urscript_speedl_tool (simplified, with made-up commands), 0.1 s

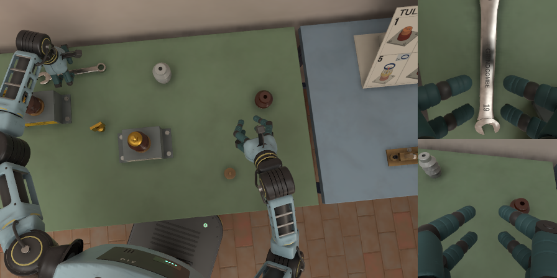R 114 937 161, -19 67 72, 97 0 26, 26, tips 19 -21 131, 19 21 131, -19 21 131, -19 -21 131. L -474 1100 378, 0 100 0, 18 0 -98, 29, tips 19 23 109, 19 -23 109, -19 -22 109, -19 22 109. Base. Camera 1127, 0 99 13, 100 0 0

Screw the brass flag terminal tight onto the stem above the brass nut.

right: speedl(in_tool([0.000, 0.000, 0.000, 0.00, 0.00, 0.00]), a=5)
right: rq_move(196)
right: set_thumb([0.000, 0.000, 0.000])
right: set_index([0.000, 0.000, 0.000])
right: set_middle([0.000, 0.000, 0.000])
right: set_ring([0.000, 0.000, 0.000])
left: speedl(in_tool([0.000, 0.012, -0.014, 0.00, 0.00, 0.00]), a=5)
left: rq_move(189)
left: set_thumb([0.000, 0.000, 0.000])
left: set_index([0.000, 0.000, 0.000])
left: set_middle([0.000, 0.000, 0.000])
left: set_ring([0.000, 0.000, 0.000])
set_base([0.000, 0.000, 0.00])
